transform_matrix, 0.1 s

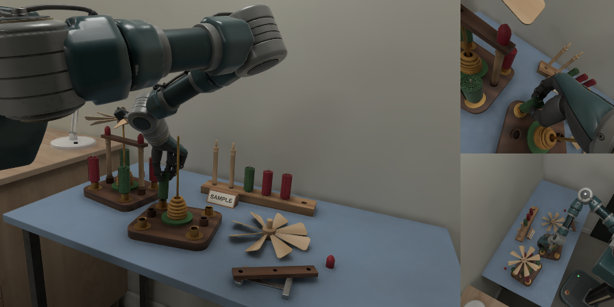R 476 97 917, -3 9 -100, 99 16 -1, 15, tips 15 32 123, 23 62 124, 6 62 124, -10 43 55, -22 42 50. Base. Camera -104 -580 1248, 76 59 -28, 62 -78 6
matrix: -0.162 0.986 -0.028 0.476 0.983 0.164 0.085 0.097 0.089 -0.013 -0.996 0.917; gripper: 0.015; thumb: 0.015 0.032 0.123; index: 0.023 0.062 0.124; middle: 0.006 0.062 0.124; ring: -0.010 0.043 0.055; little: -0.022 0.042 0.050
base: 0.000 0.000 0.000

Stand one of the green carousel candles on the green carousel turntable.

matrix: -0.161 0.986 -0.028 0.476 0.983 0.163 0.085 0.097 0.089 -0.014 -0.996 0.911; gripper: 0.000; thumb: 0.018 0.056 0.113; index: 0.022 0.051 0.120; middle: 0.005 0.051 0.119; ring: -0.010 0.043 0.056; little: -0.021 0.041 0.051
